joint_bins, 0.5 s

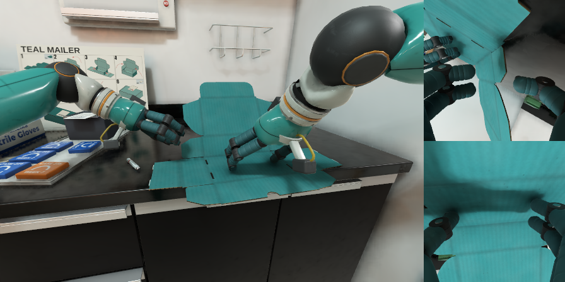R joints 72 57 -67 119 42 -70 -17, 519 -115 21, 58 18 -79, -21 98 6, 84, tips 0 -52 145, 12 50 146, -12 50 147. L joints 55 31 -19 75 88 -74 -115, 575 50 45, 12 -83 -55, 81 40 -43, 39, tips 0 29 129, 12 -28 130, -12 -28 130. Torso joints 470. Base. Head -3 20. Camera 200 -6 181, 94 -5 -34, -6 -100 0

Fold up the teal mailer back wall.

143 136 131 121 164 126 115 174 128 128 128 128 128 128 128 128 128 130 130 122 134 118 128 144 80 128 128 128 128 128 128 128 128 128 128 128 128 128 128 128
